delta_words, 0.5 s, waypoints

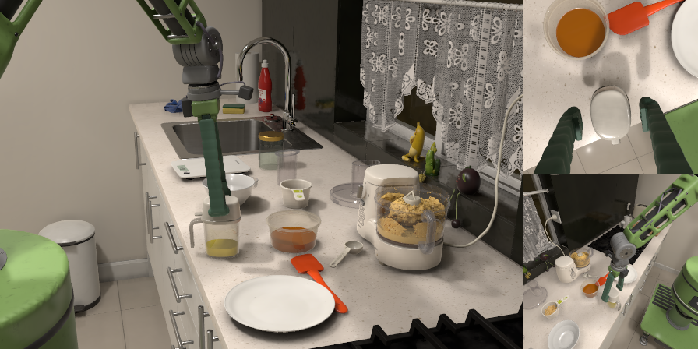R -90 453 1227, 11 99 -1, 2 -1 -100, 88. Camera 580, 0 31 95, 100 0 0

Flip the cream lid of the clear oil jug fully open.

R down 10 tipleft 2 close 9
